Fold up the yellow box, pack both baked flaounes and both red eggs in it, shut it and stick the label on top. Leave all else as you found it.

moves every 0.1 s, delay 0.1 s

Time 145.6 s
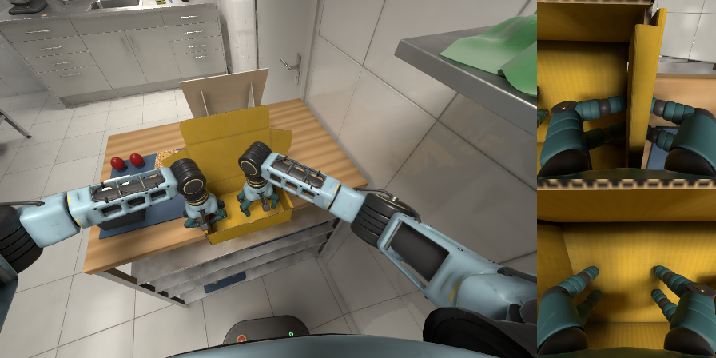C552 R492648339500600500405500468070t518457630i519543629m481544629r481457629e556593296 L453649326500600500406500467003t519515607i519496606m481495605r481515607e397574278 E494552

L496499499
Rt500499500 L496498499
Rm500499500 L497498498
Rm500498500r500500501
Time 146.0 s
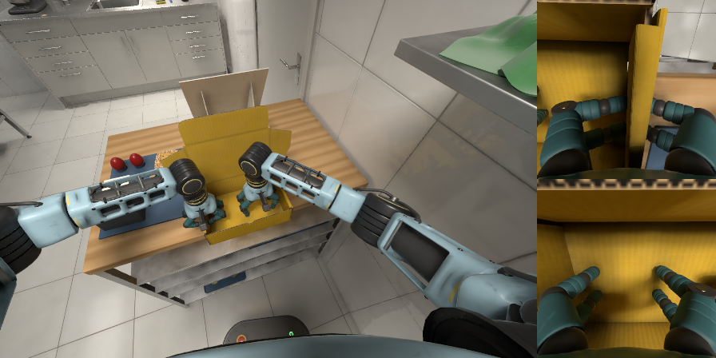C552 R492648338500600500405500468070t518458629i519545629m481545629r481457629e556593296 L452649326500600500406500467003t519515607i519496606m481495606r481514607e396574277 E494552

hold
Rt500497500i500498500 L498499499t500492495i500511490m500511490
Rm500498500
Rt500496500i500497500m500498500
Rm500497500 L498501499t500496497i500506495m500506495r500492494
Rt500499501i500496501r500499500 L498506499t500500499i500500501m500500501r500500499
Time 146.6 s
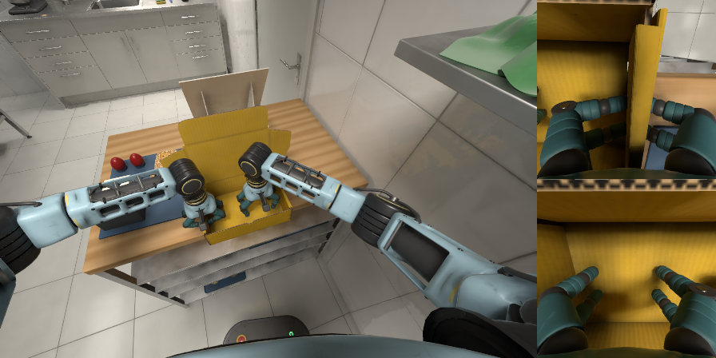C552 R492648338500600500405500468073t518456629i519545629m481544629r481458629e556593296 L452649325500600500406500467003t519515607i519496606m481495606r481514607e396574277 E494552

Rm500499500 L498510499t500501500i500499500m500499500r500501500
Rm500501500 L498514498
Rt501500500i500497500 L498517499
Rt501501500 L498516499
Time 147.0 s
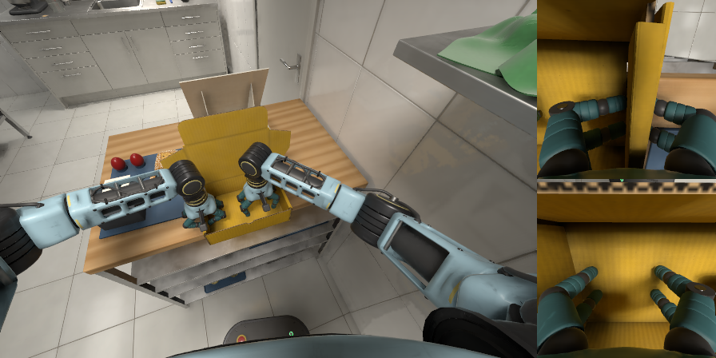C552 R492648339500600500405500467072t518455630i519544630m481542629r481457629e556593296 L452651326500600500406500467007t519517607i519494606m481493606r481516607e396575277 E494552

L498513499
Li500501500m500502500
Rt500501500 Lt500499500i500502500r500499500
L498511498
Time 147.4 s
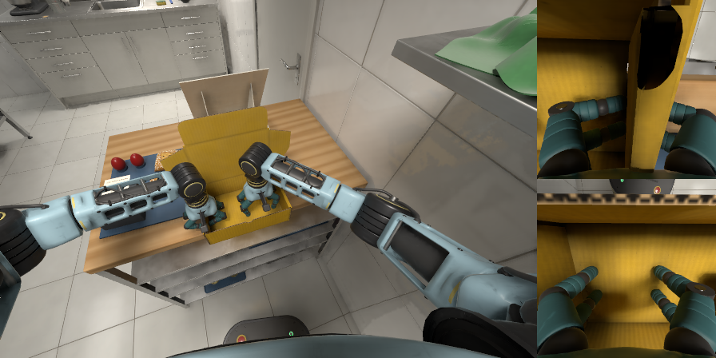C552 R492648339500600500406500467071t519456629i519543629m481543629r481457629e555593297 L451652327500600501406500467006t519517607i519494606m481494606r481516607e397576278 E494552

Rt500502500
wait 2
R496480497t500489502i500511502m500512502r500487502 L500504500i500501501m500501501r500497499
R493458494t501476502i500522503m500520503r500476502 L501498501t500496498i500505498m500505498r500493497
R491438492502497502500t500480501i500520502m500517502r500480502 L502497501t500493496i500508495m500508495r500489494
R495433491503493505500t500489500i500515500m500514500r500487500
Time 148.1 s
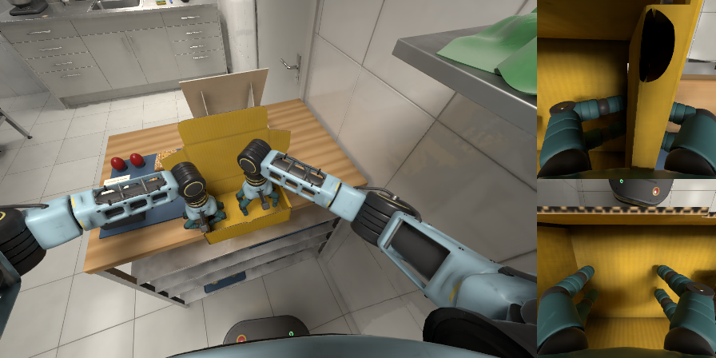C552 R491640338499600500405499467101t519439632i519557632m481556632r481441632e556591298 L452652326500600500406500467005t519516607i519495607m481494606r481515608e397575277 E494552

R508433495507485510500r500496499
R523438499511477515500i500503499 L502498499500501500500
R540447507514472518500 L502499502500503500500t500495497
R552457513515470519500 L503499506500505500500r500491494
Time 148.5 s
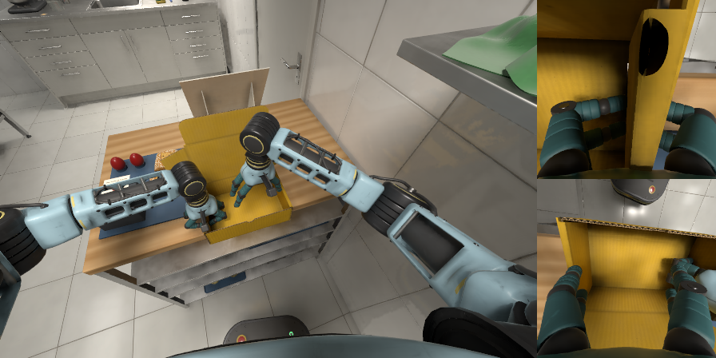C552 R492621336489599507412493454112t519434632i519566632m481566631r481434631e564588298 L453651326500600500406500467004t519515607i519495607m481494606r481515608e398575277 E494552

R559465517514470520500 L503499508500507500500
R561468519514470520500 L502499509500507500500
R561469519515470520500t500500499 L501499508500507500500
R561470520516470520500 L501499508501507500500
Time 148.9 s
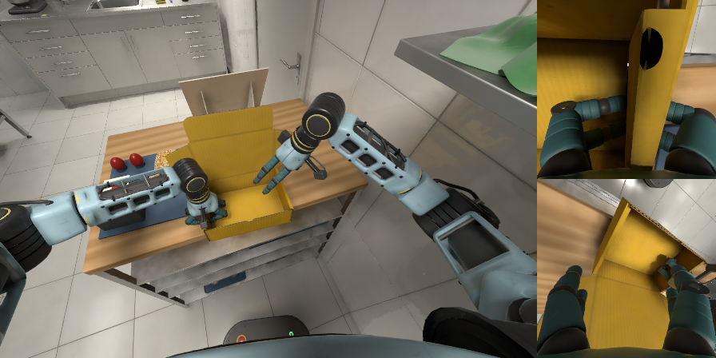C552 R512606342459590515440486422112t519434632i519566631m481566631r481434631e593585289 L453651329500600500403500474004t519516608i519495607m481494607r481515608e399575279 E494552

R560471522516470520500 L501500508501507500500e507497507
R556474528515471519500 L501500509501507500500
R541484542514475517500 L501500509500507500500
R523495551511480514500 L501499509500507499500
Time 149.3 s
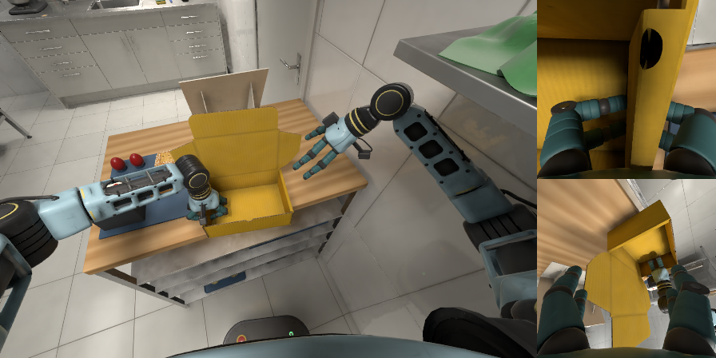C552 R531597351435575511474491404112t519434631i519566631m481566631r481434631e602582283 L453651333500600500402500482004t519516608i519495607m481494607r481515608e401574281 E494552

R508501540507487509500 L500500506500505499500
hold
hold
R499499498 Lm500507495
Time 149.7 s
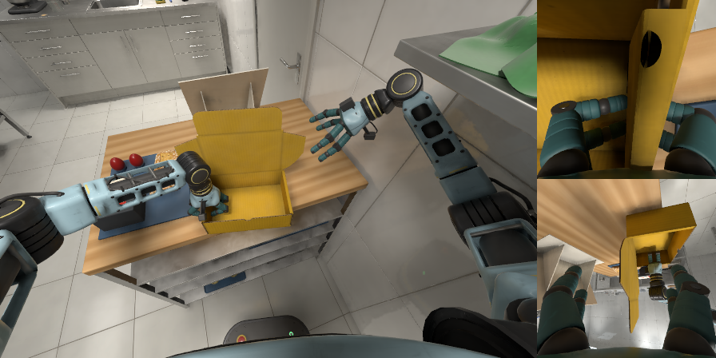C552 R535596363426567505490497401112t519434631i519566631m481566631r481434631e596582288 L454652334501600500401501488004t519516608i519495607m481494607r481515608e402574281 E494552

hold
hold
hold
hold
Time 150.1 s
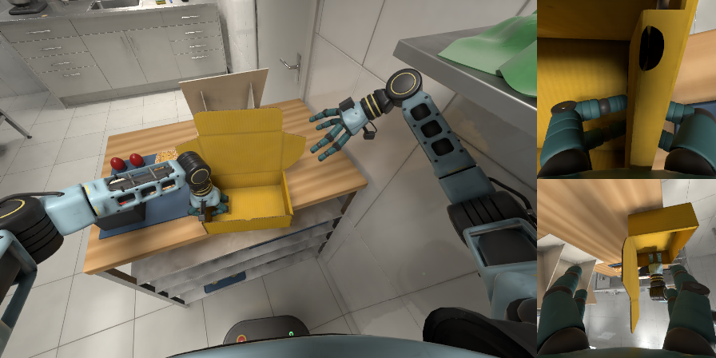C552 R535596363426567506489498401112t519434631i519566631m481566631r481434631e595582289 L453652334500600500401500488004t519516608i519495607m481494607r481515608e402574282 E494552

R498500500 L499500499
L498500498
hold
hold
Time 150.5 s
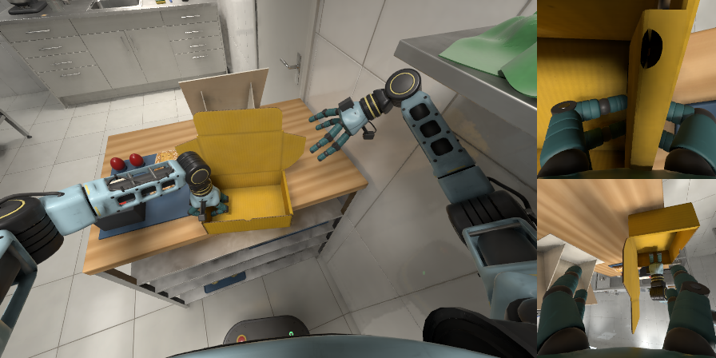C552 R535597363426567506489497401112t519434631i519566631m481566631r481434631e595582289 L453652334500600500401500488004t519516608i519495607m481494607r481515608e402574281 E494552

hold
hold
L500499499
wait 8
R499498499e499501502 Le501502502
Re499504504 L499498499t500496498m500507494e499505502
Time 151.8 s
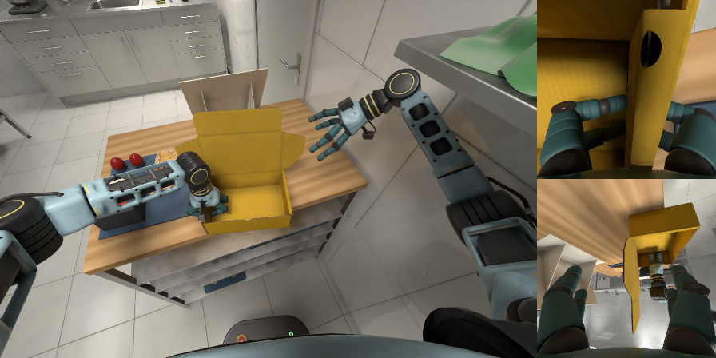C552 R535596364426567506489497401112t519434631i519566631m481566631r481434631e595582289 L453652334501600500401501488004t519516608i519495607m481494607r481515608e402574281 E494552

Re499508505 Le498508501
R500499498e499511505 L499499499500500500500e498510501
Re498511505 Le498511501
R500500498 L500500499
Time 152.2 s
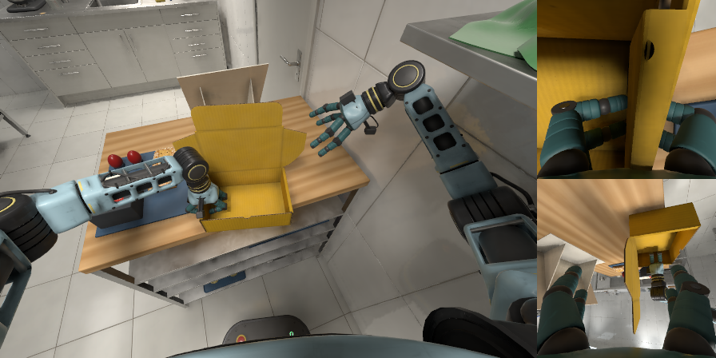C552 R535591364426567506489497401112t519434631i519566631m481566631r481434631e595580290 L453646334500600500401500488004t519516608i519495607m481494607r481515608e400572281 E494552

Re498505503 Le500506501
hold
hold
hold
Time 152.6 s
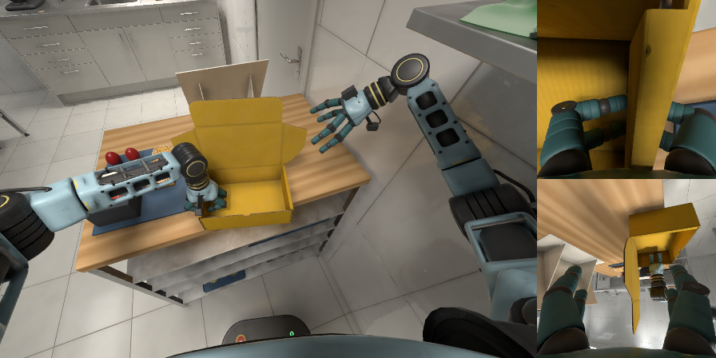C552 R535589364426567506489498401112t519434631i519566631m481566631r481434631e595579291 L453644334500600500401500488004t519516608i519495607m481494607r481515608e400571281 E494552

hold
B502502498
B510510490
B522522479
R496500502 B532531469
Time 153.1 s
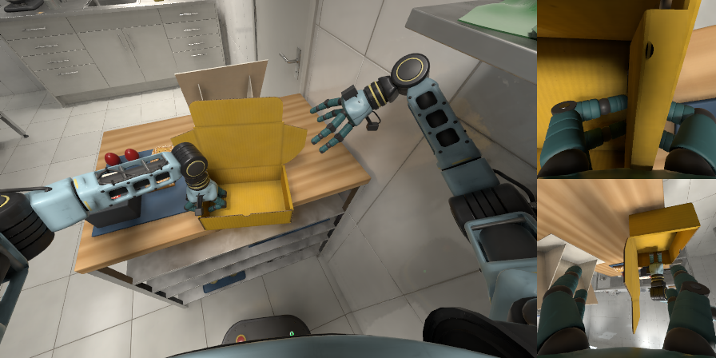C552 R534589364426567507489498401112t519434631i519566631m481566631r481434631e592579293 L452644335500600500401500488004t519516608i519496607m481494607r481515608e397571286 E494552

B537535465
B536535466
Li500506495r500492494 B530529472
B519519481
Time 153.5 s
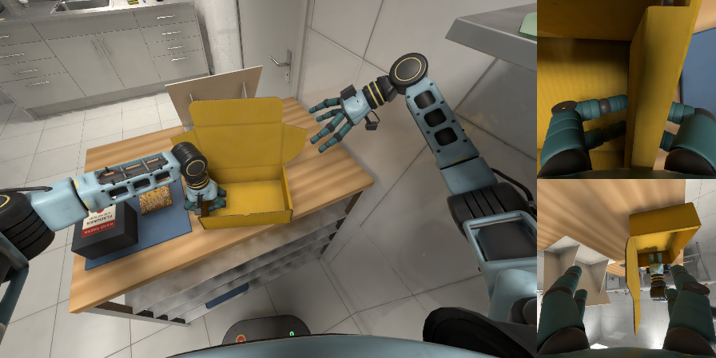C552 R535589364426567506489497401112t519434631i519566631m481566631r481434631e596579290 L454644334501600500401501488004t519516608i519496607m481494606r481515608e401571283 E494552

B508507492
hold
hold
hold
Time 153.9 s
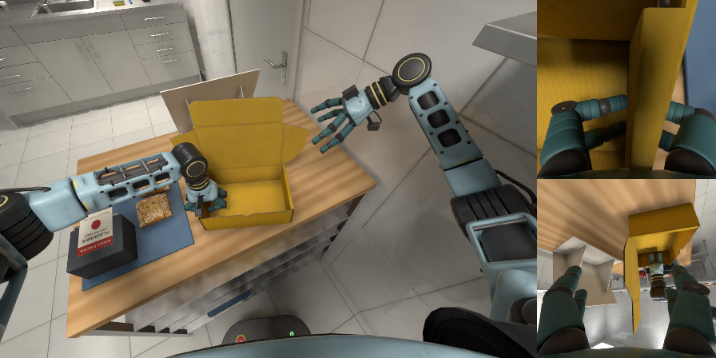C552 R535589363426567506489498401112t519434631i519566631m481566631r481434631e596579291 L453644334500600500401500488004t519516608i519495607m481495606r481515608e400571281 E494552

hold
hold
hold
hold
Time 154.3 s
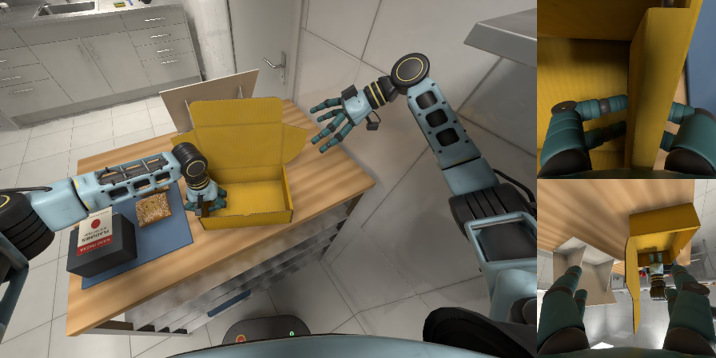C552 R535589364426567506489497401112t519434631i519566631m481566631r481434631e596579291 L453644334500600500401500488004t519516608i519495607m481494606r481515608e400571281 E494552

L500498498i500506496m500506496
L500496499t500498499i500503498m500503498r500496498
L500488499t500501500i500499500m500499500r500501500
L500478499t500503500i500497500m500497500r500503500
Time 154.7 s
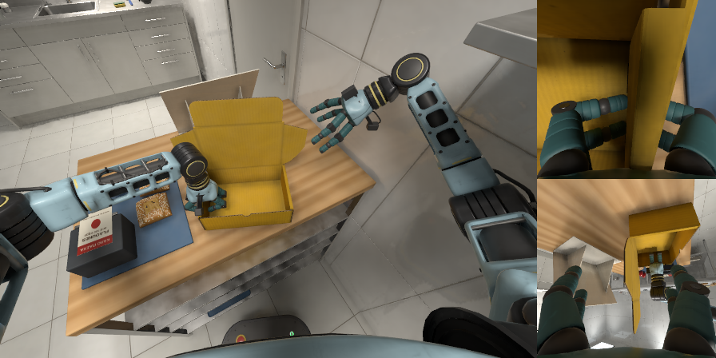C552 R535589364426567506489498401112t519434631i519566631m481566631r481434631e595579291 L453644334500600500401500488005t519516608i519495607m481494607r481515608e400571282 E494552

L499461499t500504500i500496500m500496500r500504500
L498448497t500510503i500481501m500482501r500511502
L491442489t500515508i500477506m500475506r500516508
L483444479t500509505i500481506m500481506r500510505
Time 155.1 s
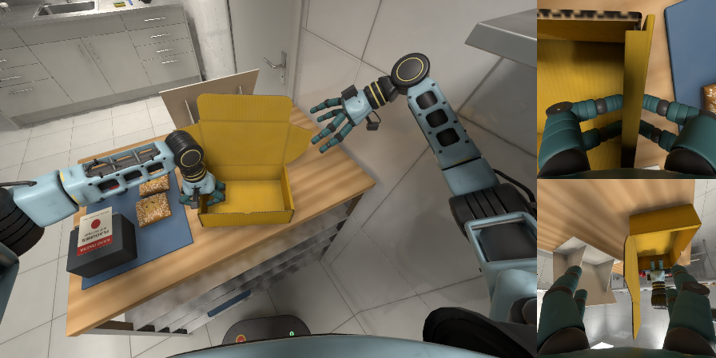C552 R535589364426567506489497401112t519434631i519566631m481566631r481434631e595579291 L453630334501600500401501488023t519524610i519485609m481484608r481522610e396565281 E494552

L473453469
L466463463m500497502
L461473457i500498501e466484460
L459480453e466484453
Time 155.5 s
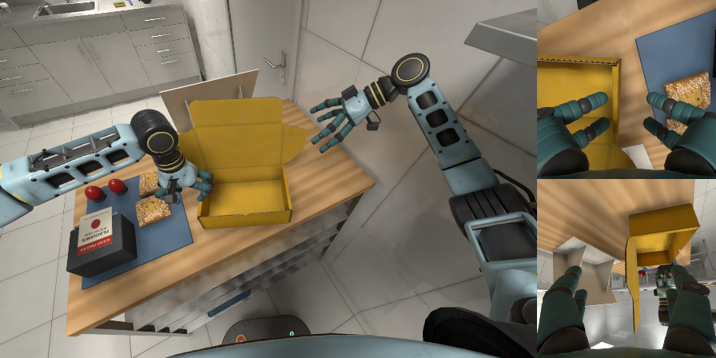C552 R535589364426567506489497401112t519434631i519566631m481566631r481434631e595579291 L444615324501600501401501488043t519530614i519471614m481470614r481530614e385559270 E494552

L457484451
L457486451
L457486451
L457486451
